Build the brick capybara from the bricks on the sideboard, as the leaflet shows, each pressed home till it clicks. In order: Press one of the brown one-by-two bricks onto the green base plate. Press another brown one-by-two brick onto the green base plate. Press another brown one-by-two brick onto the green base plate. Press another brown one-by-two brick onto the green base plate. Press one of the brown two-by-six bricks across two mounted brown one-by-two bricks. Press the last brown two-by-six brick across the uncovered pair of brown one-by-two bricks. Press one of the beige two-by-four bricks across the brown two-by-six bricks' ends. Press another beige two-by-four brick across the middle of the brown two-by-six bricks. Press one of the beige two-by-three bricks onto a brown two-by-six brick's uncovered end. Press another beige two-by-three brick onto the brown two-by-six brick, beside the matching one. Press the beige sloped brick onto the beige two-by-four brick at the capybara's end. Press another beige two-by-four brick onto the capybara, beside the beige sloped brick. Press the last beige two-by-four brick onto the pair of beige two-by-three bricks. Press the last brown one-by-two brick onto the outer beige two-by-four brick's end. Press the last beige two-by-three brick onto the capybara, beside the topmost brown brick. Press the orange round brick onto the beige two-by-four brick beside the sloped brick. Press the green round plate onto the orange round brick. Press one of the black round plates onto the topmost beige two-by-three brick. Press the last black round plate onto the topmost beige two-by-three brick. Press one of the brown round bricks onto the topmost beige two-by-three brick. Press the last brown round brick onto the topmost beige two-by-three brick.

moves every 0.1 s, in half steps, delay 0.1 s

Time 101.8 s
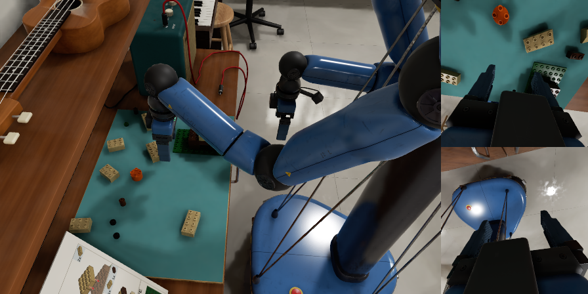C549 R555695442500600500507500600094e635638436 L469680402496600500508500600070e535641359

L415518418499500506500
L415518418499500506500
L416518416499500506500
L414516416499500506500
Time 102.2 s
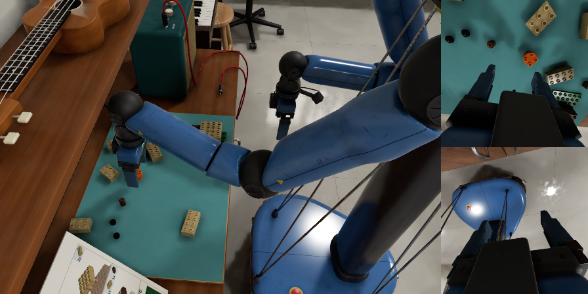C549 R555695442500600500507500600094e635638436 L450684384492600501508500600070e527638353

L413516418501500506500
L415516420501500506500
L424514426
L435510438499500504500
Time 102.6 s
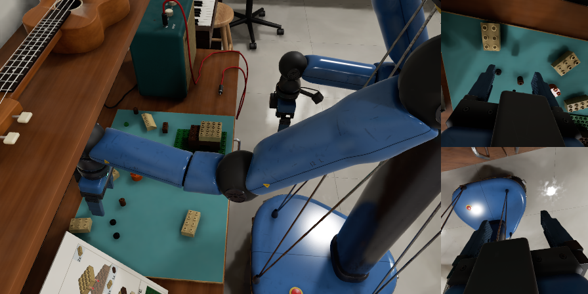C549 R555695442500600500507500600094e635637436 L429688364489599501508500600070e512628345

L454508457499500504500
L473504476499500504500
L489502490
L496500497
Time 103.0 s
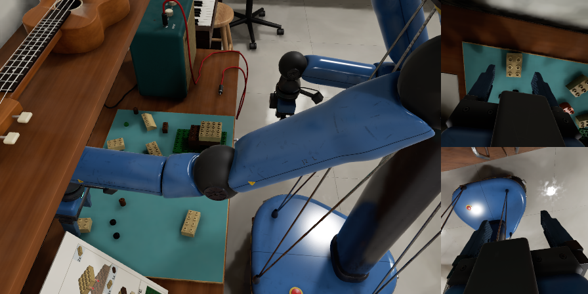C549 R555695442500600500507500600094e635638436 L420690355487599501508500600070e507622343

hold
L500498502
hold
hold
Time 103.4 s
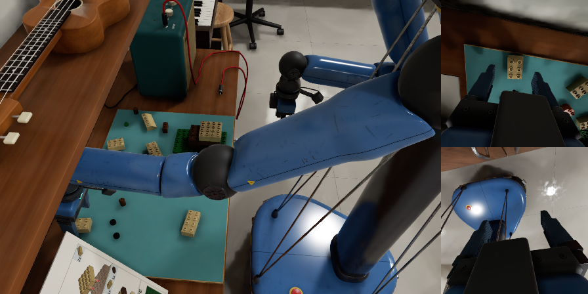C549 R555695442500600500507500600094e635638436 L420690355486599501508500600070e506622343

L500504500500492500475
L500508502500486500500
L498512502500482500500
L498514502500482500500
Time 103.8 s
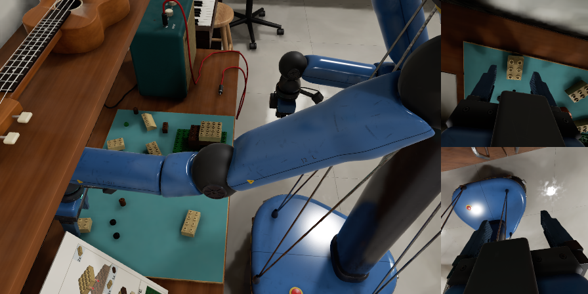C549 R555695442500600500507500600094e635638436 L420691355486599500501500600057e506622343

L500518502500490500500
L500522502
L500520500
L500514500
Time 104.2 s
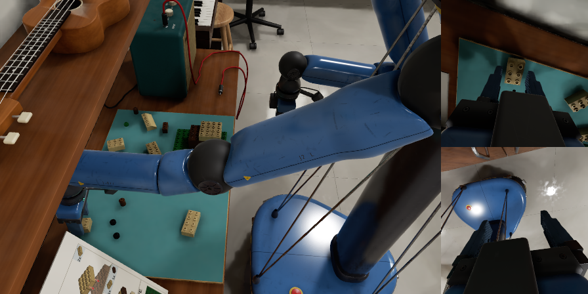C549 R555695442500600500507500600094e635638436 L419696355487599499494500600045e504620344

L500508500
L500504500
L500502500
hold
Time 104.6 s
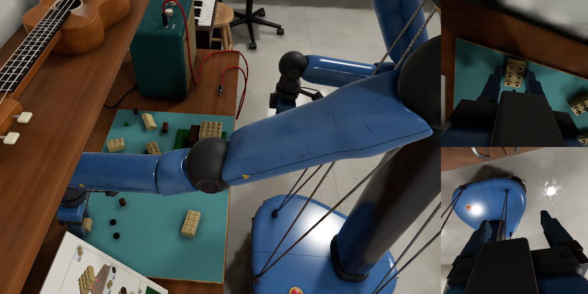C549 R555695442500600500507500600094e635638436 L419698355486599499494500600045e504619344

hold
L500500500500500500474
hold
hold
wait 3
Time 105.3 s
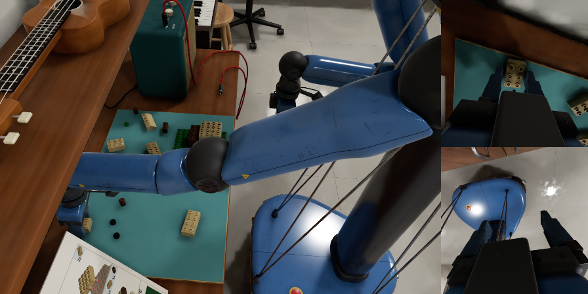C549 R555695442500600500507500600094e635638436 L419698355486599499494500600031e503618344

hold
hold
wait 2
L500488500
L502476500
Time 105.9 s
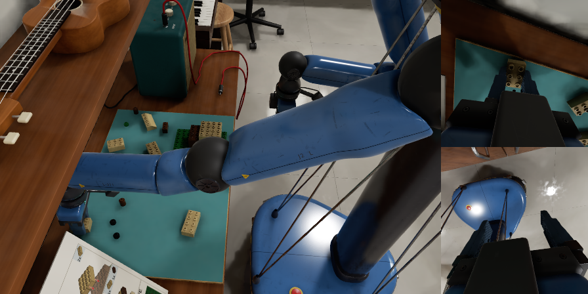C549 R555695442500600500507500600094e635638436 L419697355486599499494500600030e504619344

L509470507
L517468521
L534468544500502500500
L549470564
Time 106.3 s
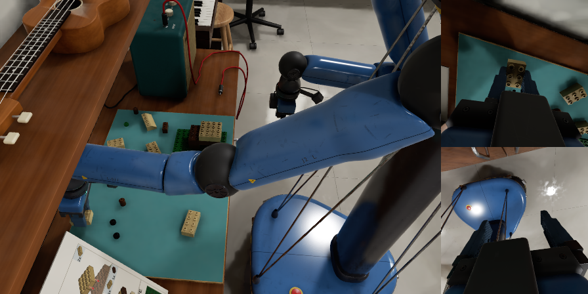C549 R555695442500600500507500600094e635638436 L422691359486599499495500600030e507623344

L561474580500502500500
L565478591500504500500
L566482597500506498500
L566484599
